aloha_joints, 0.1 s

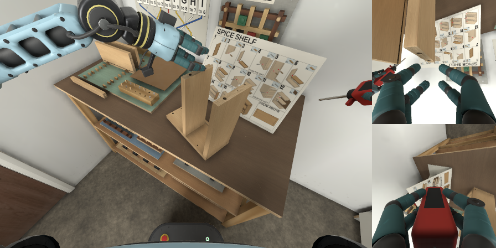R joints 146 108 -95 133 -87 100 66, 364 -403 320, 64 0 -77, -59 64 -49, 29, tips 19 -22 129, 19 24 130, -19 26 130, -19 -25 130. L joints 102 43 -83 108 -79 42 93, 513 -31 320, 37 -78 -50, 90 43 0, 34, tips 19 16 131, 19 -34 134, -19 -16 131, -19 17 131. Torso joints 624. Base. Head 0 52. Camera 129 -3 517, 61 0 -79, 0 -100 0
[1.785, 0.755, -1.446, 1.877, -1.375, 0.732, 1.615, 0.30, 0.019, 0.016, 0.131, 0.019, -0.034, 0.134, -0.019, -0.016, 0.131, -0.019, 0.017, 0.131, 2.543, 1.877, -1.655, 2.320, -1.511, 1.752, 1.151, 0.26, 0.019, -0.022, 0.129, 0.019, 0.024, 0.130, -0.019, 0.026, 0.130, -0.019, -0.025, 0.130, 0.624, 0.000, 0.000, 0.000, 0.000, 0.906]

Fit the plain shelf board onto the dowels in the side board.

[1.802, 0.881, -1.397, 1.973, -1.307, 0.785, 1.589, 0.20, 0.019, 0.017, 0.132, 0.019, -0.019, 0.132, -0.019, -0.017, 0.131, -0.019, 0.017, 0.131, 2.544, 1.877, -1.655, 2.322, -1.511, 1.753, 1.153, 0.13, 0.018, 0.013, 0.110, 0.021, -0.028, 0.086, -0.017, -0.028, 0.085, -0.017, 0.029, 0.086, 0.624, 0.000, 0.000, 0.001, -0.002, 0.907]
